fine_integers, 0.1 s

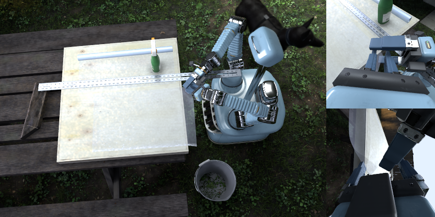R 430 109 865, 74 63 -22, 17 14 98, 94. L 416 119 888, 57 -59 -57, -76 -64 -9, 24. Camera 550 877 2429, 1 -39 -92, -100 8 -5
43034,10870,86516,8869,19167,15335,9369,41609,11920,88779,22749,-11211,12407,2432

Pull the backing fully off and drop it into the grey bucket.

43011,10875,86502,8827,19151,15338,9400,41686,11815,88716,22760,-11268,12465,2432
